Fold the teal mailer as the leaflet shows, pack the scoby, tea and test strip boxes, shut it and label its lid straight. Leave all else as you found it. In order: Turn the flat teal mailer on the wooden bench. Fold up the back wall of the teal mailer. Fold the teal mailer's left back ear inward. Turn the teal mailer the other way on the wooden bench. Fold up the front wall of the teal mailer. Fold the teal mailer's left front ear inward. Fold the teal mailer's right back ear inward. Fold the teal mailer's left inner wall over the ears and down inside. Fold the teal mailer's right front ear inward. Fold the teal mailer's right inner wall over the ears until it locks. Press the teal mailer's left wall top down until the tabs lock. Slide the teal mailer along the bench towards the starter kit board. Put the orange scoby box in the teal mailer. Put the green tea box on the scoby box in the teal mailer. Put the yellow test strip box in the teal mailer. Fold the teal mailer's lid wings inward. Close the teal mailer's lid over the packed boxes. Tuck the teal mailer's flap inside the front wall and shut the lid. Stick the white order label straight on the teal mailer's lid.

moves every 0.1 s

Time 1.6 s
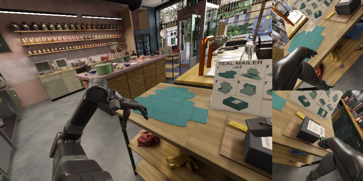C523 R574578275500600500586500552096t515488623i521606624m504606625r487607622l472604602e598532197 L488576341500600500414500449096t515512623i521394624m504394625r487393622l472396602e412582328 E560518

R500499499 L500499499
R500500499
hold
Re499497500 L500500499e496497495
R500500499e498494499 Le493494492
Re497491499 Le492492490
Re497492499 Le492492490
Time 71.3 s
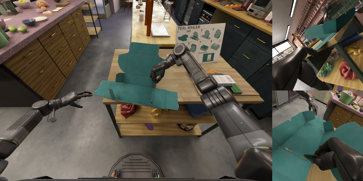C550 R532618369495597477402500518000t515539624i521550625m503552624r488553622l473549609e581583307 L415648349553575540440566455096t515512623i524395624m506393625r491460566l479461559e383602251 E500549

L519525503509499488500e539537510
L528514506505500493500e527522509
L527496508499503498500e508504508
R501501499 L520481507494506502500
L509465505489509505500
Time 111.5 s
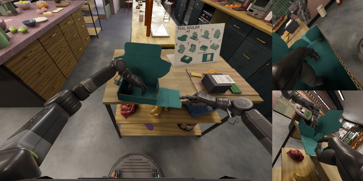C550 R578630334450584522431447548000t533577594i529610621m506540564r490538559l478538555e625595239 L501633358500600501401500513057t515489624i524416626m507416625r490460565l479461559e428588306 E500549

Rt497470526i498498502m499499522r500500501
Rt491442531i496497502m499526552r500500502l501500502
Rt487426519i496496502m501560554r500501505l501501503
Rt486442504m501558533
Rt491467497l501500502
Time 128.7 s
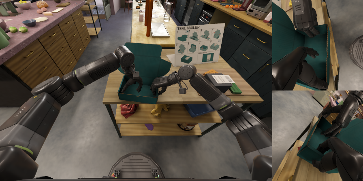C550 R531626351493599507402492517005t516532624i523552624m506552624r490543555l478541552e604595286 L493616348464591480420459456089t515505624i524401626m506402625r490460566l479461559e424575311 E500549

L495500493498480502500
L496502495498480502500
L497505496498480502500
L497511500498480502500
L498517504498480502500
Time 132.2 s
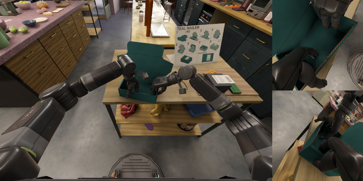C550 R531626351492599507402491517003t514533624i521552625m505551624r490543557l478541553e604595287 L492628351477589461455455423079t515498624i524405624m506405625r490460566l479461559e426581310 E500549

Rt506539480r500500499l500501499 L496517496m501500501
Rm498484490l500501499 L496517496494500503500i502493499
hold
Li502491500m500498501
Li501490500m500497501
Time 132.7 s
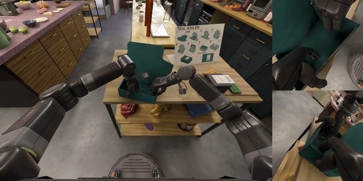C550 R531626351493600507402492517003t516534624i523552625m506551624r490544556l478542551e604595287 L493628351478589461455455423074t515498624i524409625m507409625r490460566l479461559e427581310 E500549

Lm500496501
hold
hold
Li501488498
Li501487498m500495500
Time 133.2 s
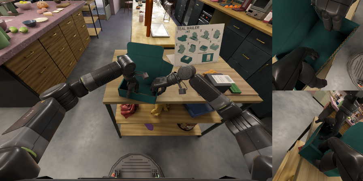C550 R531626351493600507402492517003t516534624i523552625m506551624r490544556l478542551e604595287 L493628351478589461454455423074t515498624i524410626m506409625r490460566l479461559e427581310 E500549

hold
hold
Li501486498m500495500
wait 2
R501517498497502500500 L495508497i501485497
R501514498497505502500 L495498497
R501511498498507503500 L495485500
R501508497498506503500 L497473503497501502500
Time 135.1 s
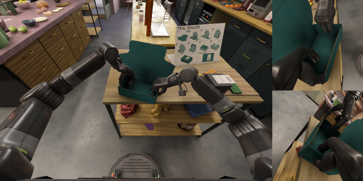C550 R531626350489599507404488525003t515533624i524552624m506551624r490544556l478542551e606596283 L485612357485597483416478449046t515483624i524423625m506422625r490460566l479461559e414578306 E500549

L490495507506517491500
L490496507506517491500r500500501
L490497507505518491500
L491498507505518491500t500498500i500503500m500503500
L493499507504518492500t500495500i500505500m500505500
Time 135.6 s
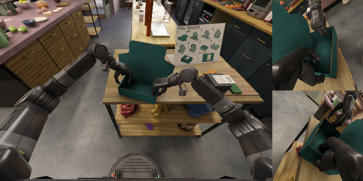C550 R531626350490599507404488525003t515533624i524552624m506551624r490544556l478542551e606596283 L481610361497600496403496476046t515484624i524423625m506423625r490460566l478461559e410580303 E500549

L493500507503519493500t500499500i500501500m500502500
L494501507502519493500t501490499i500504500m500505499r500500499l500500499
L495503507502519493500t500499500i500502500m500501500r499500500l501500500
L495504506502520493500t500494499i500504499m500504499r500500499
L495506506501519494500t501486497i499508499m500509498r500500497l500499498
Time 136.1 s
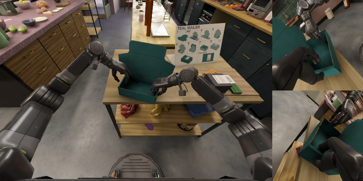C550 R531626350490599507404488525003t515533624i524552624m506551624r490544556l478542551e606596283 L479611364509600499401509508034t515477624i524429625m506428625r490460566l479461559e415580305 E500549

L496512505501516495500t500501500i500500501m500501500r500500501l500500501
L497520503501512495500t500493499i500504500m500503500r500500499l500500499
L498526501500507496500t499507502i501498500m500497501r500500502l500500501
L499527500499503497500r500500501e506507499
L500517499
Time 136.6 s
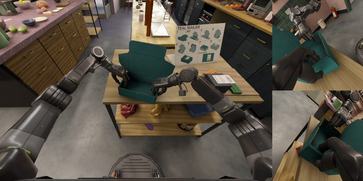C550 R531626350490599507404488525003t515533624i524552624m506551624r490544556l478542551e606596283 L478621366516599497405517526028t515474624i524431625m506431625r490460566l478461559e421582306 E500549

L500507499
hold
hold
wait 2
R501508497498501501500
L499499500
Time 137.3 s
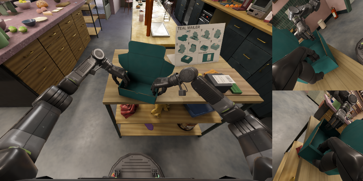C550 R531626350489599507404488525003t515533624i524552624m506551624r490544556l478542551e606596283 L478623366517599497405517526031t515476624i524430625m506431625r490460566l478461559e421583306 E500549

hold
hold
hold
L500503501t500494500i500504500m500504500
L501505502500501500500
L501507503500502500500t500494500m500504500
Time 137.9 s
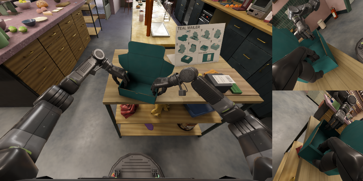C550 R531626350489599507404488525003t515533624i524552624m506551624r490544556l478542551e606596283 L478624367517598496405517527022t515471624i524434625m506434625r490460566l478461559e422582306 E500549

L501506503500503500500t500495500i500504500m500504500
L501507502500503500500t500496500m500504500
L501509502t500496500i500504500m500504500
L500511501t500495500i500504500m500504500
L500513501499501501500t500500499i500504500m500504500
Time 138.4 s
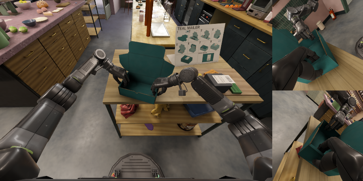C550 R531626350489599507404488526003t516534624i524552625m506551624r490544556l478542551e606596283 L478625369518598498406518530012t515467625i524439625m506440625r490460564l478461559e425581309 E500549

L500515500t500501499i500504500m500504500
L500518499i500504500m500505500
L500519499i499504500m500505500
L499521499497499502500t499501500i499504500m500505500
Rt505538480m498482488 L499522499497499504500i500504500m500504500
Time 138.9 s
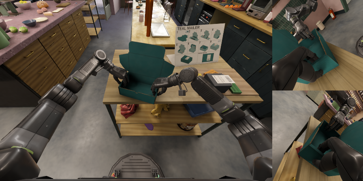C550 R531626350489599507404488526003t516534624i524552625m506551624r490544556l478542551e606596284 L479626369519598500407518531008t515470624i523446625m506447625r490459561l478461559e426582309 E500549

L499524498497499506500i500504500m499500500
L500525498498499509500t500496500i500500499m500501499
L500526498498500510500t500492498i499501499m500503498r500500503l501500498
R500501503500500500500 L499501503499500498500r500499501
Lr500499501l501499497
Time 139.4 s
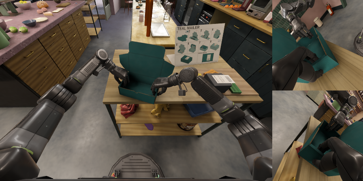C550 R531626351490599508404488525003t516534624i524552625m506551625r490544556l478542551e605596284 L479626369515599503406513532006t516469624i523447625m506447625r490458560l479461557e425582308 E500549

hold
Lr500500498l500500498
L500501497l500500498
R500502497t504533485i496485493m498484491 L500501497498500500500t500496499m500502499r500500499
R499504498499501500500t503525490i497489495m499488493 L500500498498500501500t500499500m500501500r500500501l500500501
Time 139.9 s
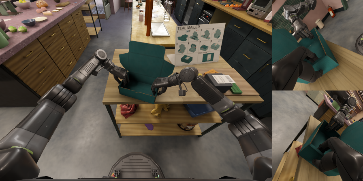C550 R531626350489599508404488526003t516534624i521553625m507552625r490544556l478542551e606596283 L479626369516599501406515531007t515470624i523448625m507448625r490457558l478460554e425582307 E500549

R499506498498502500500t502519494i499491497m499491495 L499499499t500501500i500499500m500499500
R499508498498503499500t501516495i500493498m499492496 L499498499498501501500t500501500i500498500m500498500
R499510498t501514496i500495498m499493497 L499498499498501501500t500502500i500497500m500498500
R499512498498502498500t501512496i499496498m499494497 L500498499499501502500t501503500i500497500m500498500
R499514498497501497500t501511497i499497498m499495497 L499497500499501502500t500507500i500489501m500490500r500500502l501500501
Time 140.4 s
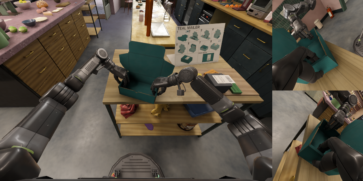C550 R531626351491599507405490529005t515532624i523552625m506551625r490544555l478542551e605596284 L479625369514599499406513532014t516473624i523444625m507444625r490457559l478460556e427581309 E500549

R499516498497501496500i499497499m499497498 Lt500511500i500484501m500483500l501500502
R499517498497501496500t500511498 L499497501499500501500t500508500m500485500
R500517498t500510497i500498499m500497499 Lt500502500i501492500r500500502l500500502
Ri500498499 L500499501t500498500
Lr500502504
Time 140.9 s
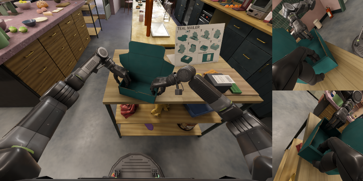C550 R531626351495600507405493530005t515532624i523552624m506551624r490543554l478542551e604596285 L479624369512599498406512532037t515480624i524428626m507428625r490458562l478460559e428579310 E500549

Rt500509498 Lr500502504l500501501
hold
Rm499498499r500499502
Ll501500500
Rl501499501 L500501502
hold
L500500502
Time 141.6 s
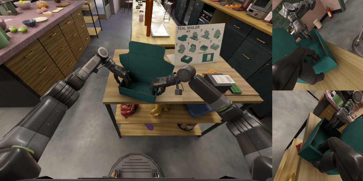C550 R531626351495600507405493530005t515531624i523552624m506551624r490543554l478541551e604596285 L479625370512599498406512532037t515479624i524427626m507427625r490460566l479461560e428579310 E500549

hold
hold
R501511497498501501500 L499486501t500502500i500498500m500498500
R502507496498502503500t501518495i499494498m500494497r500499504l500500501 L499471501t500507500i500493500m500493500
R503502496499502505500t503531488i497488495m499487494 L500458502t500512500i500488500m500488500
R502498496500502505500t505539481i496483492m499483490r500499502 L499457500500499500500t500516500i500485500m500485500
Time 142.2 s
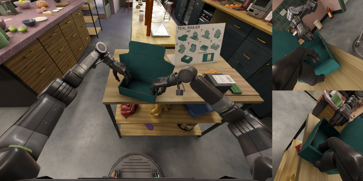C550 R531626350492599507406491532004t515533624i524552625m507552625r490543556l478541552e606596283 L479615370512599498406512532050t515486624i524420626m507420625r490460566l479461560e427576310 E500549

R500498498500499503500i496483491m497482489l500500499 L490468493500494500500
R497499501499494502500t505539480i496482491m496481488r499500500 L480482486500488499500e460507485
R494499505499488501500t504535483i498481491m498482489r499501499l500501499 L472492481499483499500t500502500
R491499508500484500500t502528488i497485493m499486492 L470493480499481499500
R490499510500483500500 L470493481499480499500
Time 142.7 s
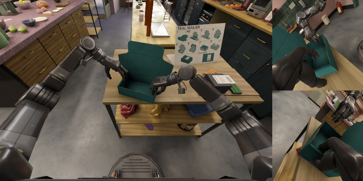C550 R530626352489599505403488519003t516534624i522553625m505551625r489543556l478542551e603596286 L470606364513599500402513513072t515497624i524410626m507410625r490460566l479461560e409578303 E500549

R490499511500483501500t503531486i498483492m499484491 L471493481499480499500
R491499508500486501500t503529487m501486492 L473493481499481499500
R494499505500489500500t502527489m500487493 L473493481500481499500
R497499502500494500500t501527489m500488493 L473493481500481499500
Rt500528489 L473493481500481499500
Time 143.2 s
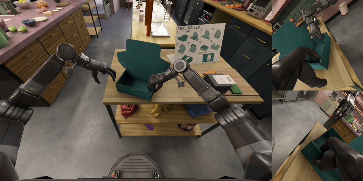C550 R526626355488599502401488498003t517534624i517553625m506550625r489543556l478542551e595594293 L456603355514599504403514479072t515497624i524410626m507410625r490460566l479461560e390581286 E500549

R500499499 L473493482499481499500
Rt499528488 L472493482499480499500e469490465
L472493481499480499500e470486463
L473493481500481499500
L474493482500482499500
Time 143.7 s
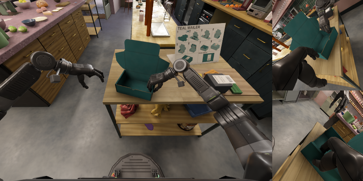C550 R526626356487599502401487498003t516534624i517554625m505550625r489543556l478542551e595594294 L442600346514599508416516448072t515497624i524410626m507410625r490460566l479461560e375576269 E500549

Rt498527489i502482492 L476494484499484499500
L485496489499490500500
Rt497529487i499483492m500487492
Rt499535484i494493497m499483490
R501500500t505540480i496497498m499481487 L501499500500500500500
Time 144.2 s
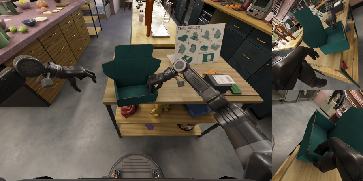C550 R526626356488599502401488498003t511532624i525548624m505552625r489544556l478542551e595594294 L436598342513599509425516436072t515497624i524410626m507410625r490460566l479461560e370572260 E500549

Rt506541479i496493496m499480487 L501499500
Rt505539480i496487493 B500497500
Ri496485493m498479486 B502489500
B504477501
Rt504536483i496487494m498481487 B506464501
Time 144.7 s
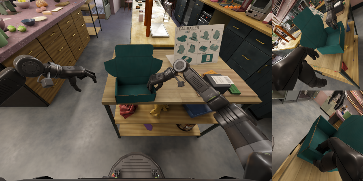C550 R527625356488599503401488498003t513533624i527549624m506552625r489544556l478542551e597594294 L437599343513599510425516436072t515497624i524410626m507410625r490460566l479461560e373572261 E500549

Rt503531487i495495498m498483490l501500499 B508453501
Rt504535484i494494497m498481488 B509445501
Rt505538481i494490495m497479486 B510440501
Rt506539480i495486493 B510436501
Ri496484492 B510437501
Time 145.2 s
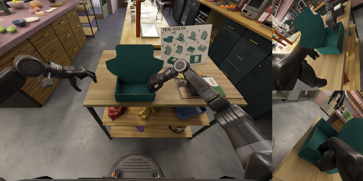C550 R526626356487599503401488498003t514534624i521552625m506552625r489544555l478542550e595594294 L436598342513599509425516436072t515497624i524410626m507410625r490460566l479461560e370572260 E500549

Rt505538481i498482491l500500501 B510438502
Rt503531486i499484492m498482489 B510443502
Rt502529488i498487495m498483490 B508451501
Rt502529488i496490495m498484490 L499499499 B506460500
Rt503531487i495493497m498483489l501500500 B505471501
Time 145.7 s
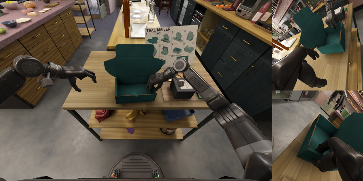C550 R525626356487599502401487498004t514533624i524551625m507552625r489544556l478542551e594594293 L435598342513599509425516436072t515497624i524410626m507410625r490460566l479461560e369572259 E500549

Rt504535484i496489495m497481488 B503483501
Rt502528489i497488495m498484490
Rt502529488i497486494m498483490
Rt503530487m498483489
Rt502528489i497488495m498484490
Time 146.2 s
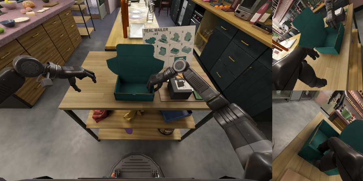C550 R526626356488599502401488498004t515534624i524552625m507552625r489543556l478542551e596594294 L435598342513599509425516436072t515497624i524410626m507410625r490460566l479461560e371572260 E500549

hold
hold
hold
hold
hold
